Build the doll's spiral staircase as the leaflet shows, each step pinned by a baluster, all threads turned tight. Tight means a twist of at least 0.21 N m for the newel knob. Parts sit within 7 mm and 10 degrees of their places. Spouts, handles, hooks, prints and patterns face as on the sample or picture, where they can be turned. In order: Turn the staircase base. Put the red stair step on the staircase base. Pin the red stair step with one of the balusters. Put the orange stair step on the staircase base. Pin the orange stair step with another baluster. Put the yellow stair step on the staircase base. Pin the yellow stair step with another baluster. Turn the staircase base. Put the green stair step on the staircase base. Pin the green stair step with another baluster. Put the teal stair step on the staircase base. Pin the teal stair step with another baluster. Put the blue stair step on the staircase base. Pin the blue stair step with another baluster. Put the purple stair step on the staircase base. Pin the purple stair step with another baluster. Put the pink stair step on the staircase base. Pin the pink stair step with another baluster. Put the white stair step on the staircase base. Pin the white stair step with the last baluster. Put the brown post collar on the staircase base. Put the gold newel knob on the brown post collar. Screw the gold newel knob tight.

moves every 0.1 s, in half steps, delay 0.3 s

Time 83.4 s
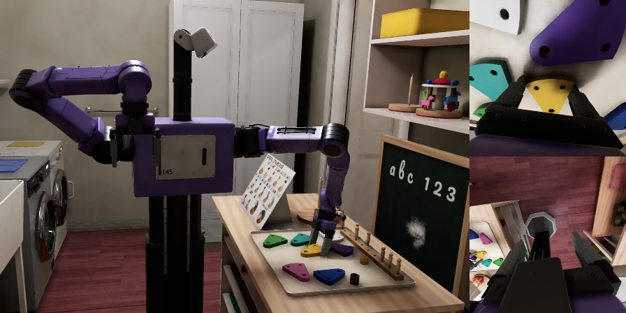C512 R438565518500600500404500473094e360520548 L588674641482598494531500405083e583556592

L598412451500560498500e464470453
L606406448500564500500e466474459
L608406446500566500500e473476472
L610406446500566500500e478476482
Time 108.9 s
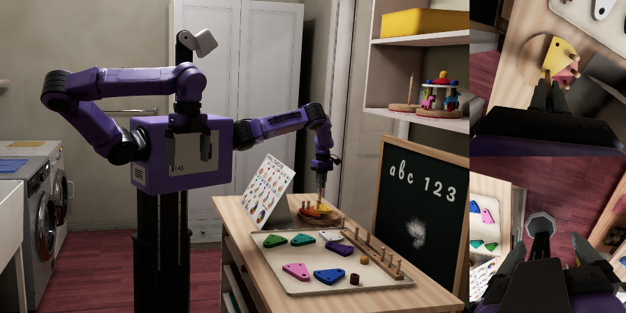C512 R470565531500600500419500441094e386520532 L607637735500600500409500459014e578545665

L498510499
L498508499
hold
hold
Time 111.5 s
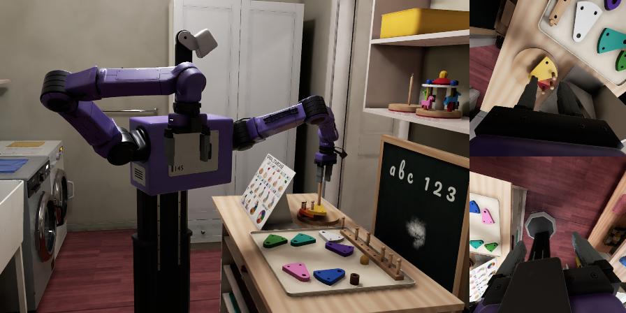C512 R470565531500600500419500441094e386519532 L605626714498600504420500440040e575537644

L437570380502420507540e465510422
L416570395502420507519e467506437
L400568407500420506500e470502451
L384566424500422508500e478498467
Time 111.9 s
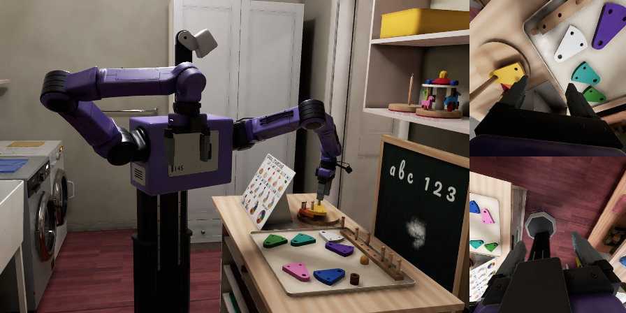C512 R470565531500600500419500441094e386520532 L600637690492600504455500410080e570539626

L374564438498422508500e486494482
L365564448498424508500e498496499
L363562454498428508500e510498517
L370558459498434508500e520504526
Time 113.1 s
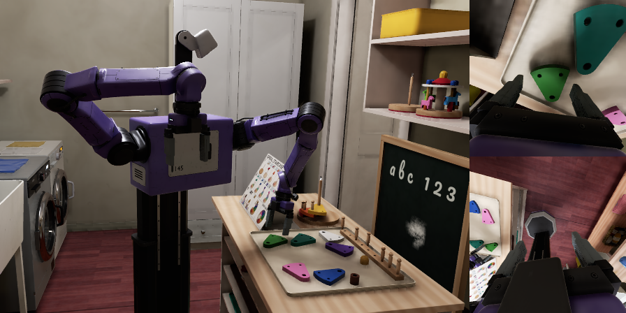C512 R470565531500600500419500441094e386520532 L549664663485598489560500420094e569542622

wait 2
L500514500
L500528500
L500540500
L502542501
L500538500
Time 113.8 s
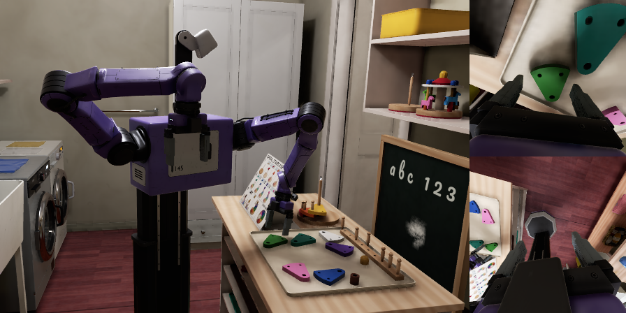C512 R470565531500600500419500441094e386520532 L549665663485598489560500420094e569542623

L500532500e511532507
L499520502500500500500e506522502
Le502512499
hold
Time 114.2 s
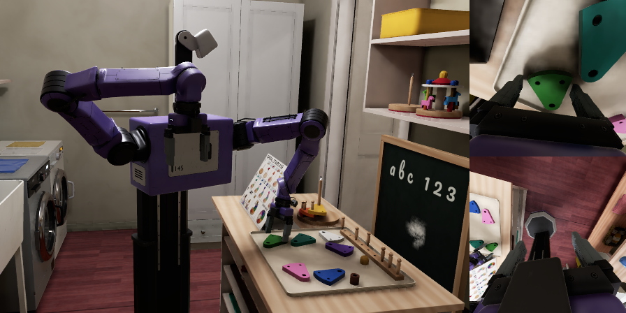C512 R470565531500600500419500441094e386520532 L549672663485598489560500420094e573548625

L500500500
hold
hold
L500500500500500500460
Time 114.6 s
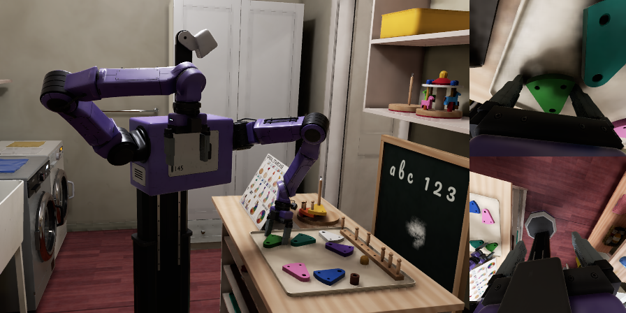C512 R470565531500600500419500441094e386520532 L549674663485598489560500420094e573551625

L500500500500500500460
L500500500500500500460
L500500500500500500490
L500500500500500500490
L500500500500500500490
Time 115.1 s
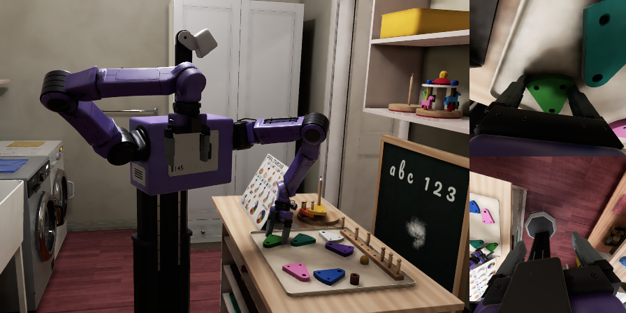C512 R470565531500600500419500441094e386520532 L549674663485598489560500420083e573551625

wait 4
L504486501500510500500
L511468505500520500500
L527448513500538500500e470462463
L546436521500552500500e462460455
L568428531500566500500e458466454
L587426538501572498500e462474457
L600426543501576498500e468486465
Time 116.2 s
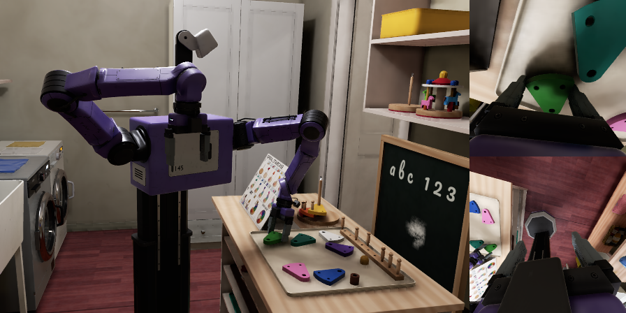C512 R470565531500600500419500441094e387520532 L551670664484598490551500414083e571548622

L608428547500578500500e479494476
L608430553500578500500e492502490
L604432559500578500500e503502503
L599432565501578498500e511504513
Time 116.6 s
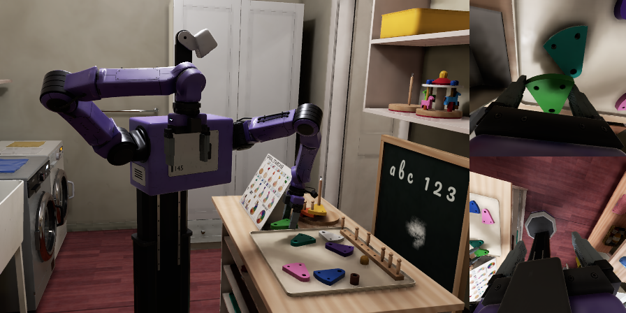C512 R470565531500600500419500441094e386519532 L564658670482598497512500401083e564542615

L595432573501578498500e518500525
L589430579501578498500e522498533
L583430586499578498500e526494542
L575432592498578499500e530494551
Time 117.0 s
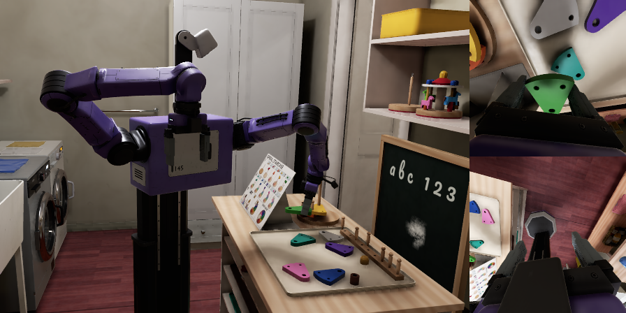C512 R470565531500600500419500441094e386520532 L582646680483598506466499406083e564542614

L569432599500578500500e530490560
L564432602500578500500e530490566
L562434603501576498500e527488571
L555438595501570498500e523488570
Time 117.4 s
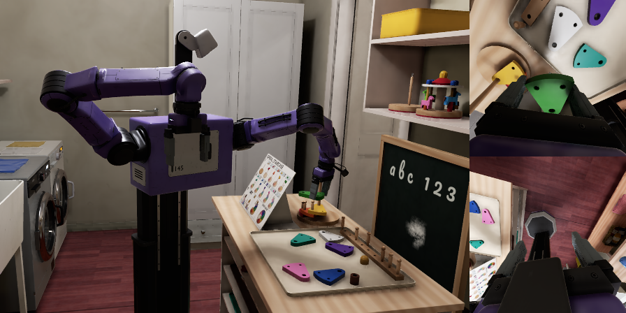C512 R470565531500600500419500441094e386520532 L597633694488599512427499432083e568542621

L548446583501560498500e518488565
L537458562501546498500
L526472542500532500500
L515484523500518500500
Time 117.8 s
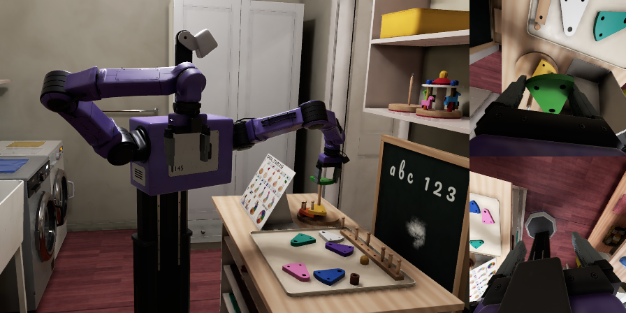C512 R470565531500600500419500441094e386520532 L608622711494599516404499471083e573540633

hold
L499498502
hold
hold
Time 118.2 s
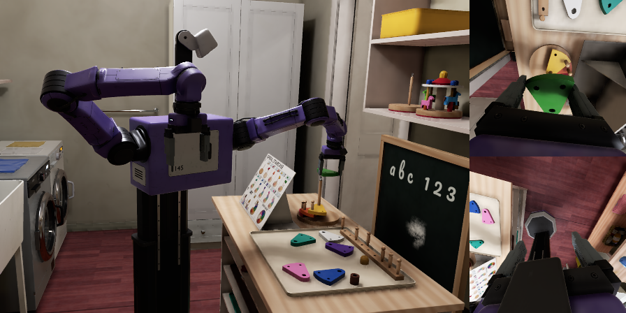C512 R470565531500600500419500441094e386519532 L613616720498599516400499493083e575538641

hold
hold
L500516500
L500532500501498498500
L498542499
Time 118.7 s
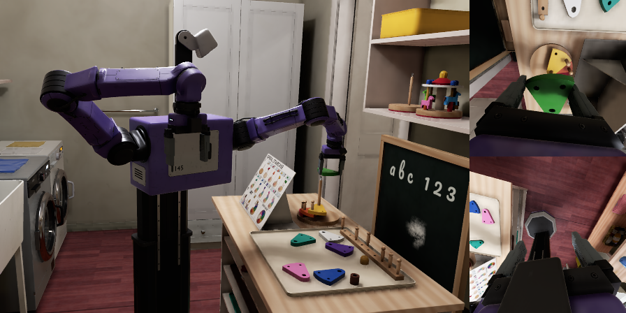C512 R470565531500600500419500441094e386519532 L613616721498599516400499494083e575538641

L498540499
L500534500
L500528500e506520500
L500518500e504516499
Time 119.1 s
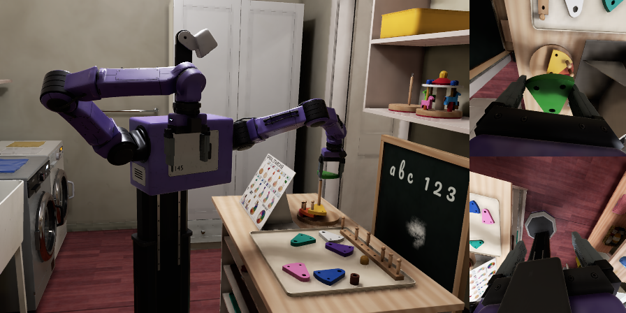C512 R470565531500600500419500441094e386519532 L613620721499599516400500494083e576539642

Le502510499
hold
hold
hold
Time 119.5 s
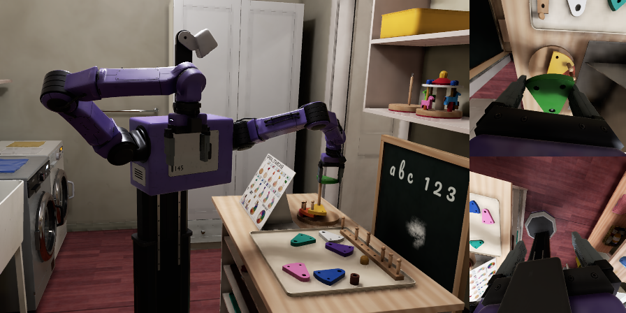C512 R470565531500600500419500441094e386520532 L613626721499599517400500493083e577542642

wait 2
L500500500502500501500
L499502502
L499504502
L498508501
L500510500
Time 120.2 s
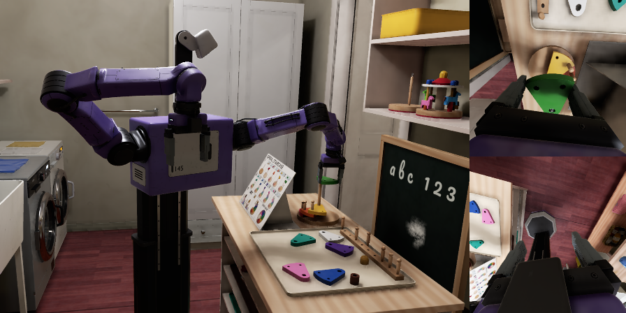C512 R470565531500600500419500441094e386520532 L613626721499599517400500493083e577543642

L500510500
L500506500
hold
hold
